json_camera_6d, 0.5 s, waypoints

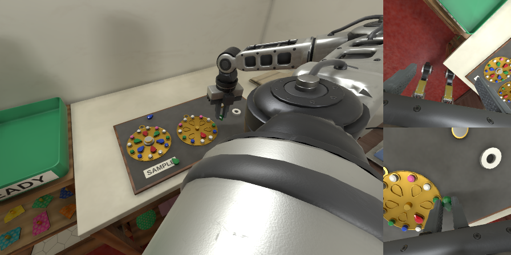R 112 -48 620, 0 71 71, 97 -17 17, 17. L -359 13 213, 0 71 71, 50 -61 61, 110. Base. Head -60 45. Camera 1250, 0 -71 -71
{"right": {"position": [0.112, -0.048, 0.620], "rotation": [-0.240, -0.687, 0.686, 0.971, -0.173, 0.166], "gripper": 0.017}, "left": {"position": [-0.359, 0.013, 0.213], "rotation": [-0.866, -0.355, 0.353, 0.501, -0.614, 0.611], "gripper": 0.110}, "base": [0.000, 0.000, 0.000], "head": [-1.047, 0.787]}

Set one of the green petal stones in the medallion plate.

{"right": {"position": [0.020, -0.034, 0.607], "rotation": [-0.913, -0.290, 0.287, 0.408, -0.646, 0.645], "gripper": 0.000}, "left": {"position": [-0.359, 0.014, 0.213], "rotation": [-0.866, -0.355, 0.353, 0.500, -0.613, 0.611], "gripper": 0.110}, "base": [0.000, 0.000, 0.000], "head": [-1.045, 0.787]}
